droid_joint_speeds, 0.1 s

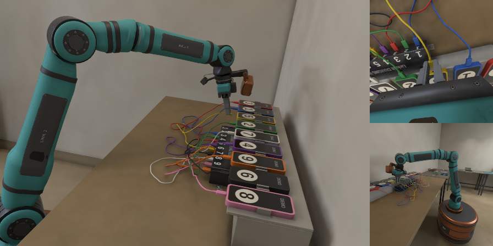R joints -28 13 86 -12 69 46, 767 325 122, 26 -8 -96, 26 96 -1, 11. Camera 495 -807 513, 8 92 -37, 99 -5 10

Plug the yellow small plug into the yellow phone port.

[0.00, 0.00, 0.00, 0.00, 0.00, 0.00, 1.00]
